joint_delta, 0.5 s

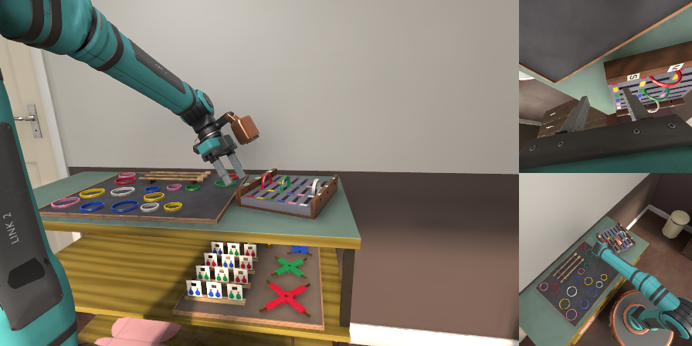R joints 28 -7 120 -33 74 109, 434 -326 90, -31 -43 -85, 81 -58 0, 60. Camera -340 -292 314, 95 -13 -27, -14 -99 -3

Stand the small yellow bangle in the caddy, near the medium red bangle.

R293504563429635711500
